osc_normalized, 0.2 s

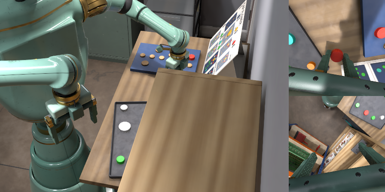R 482 -93 478, 0 0 -100, 0 100 0, 110. L 172 549 90, 1 -2 -100, -23 97 -2, 32. Base. Camera 1225 -389 1348, -58 42 -70, 61 79 -3

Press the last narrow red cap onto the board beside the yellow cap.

[0.000, 0.000, 0.000, 0.000, 0.000, 0.000, -1.00, -0.236, 0.163, -0.002, 0.011, -0.009, 0.035, 1.00, 0.000, 0.000, 0.000]
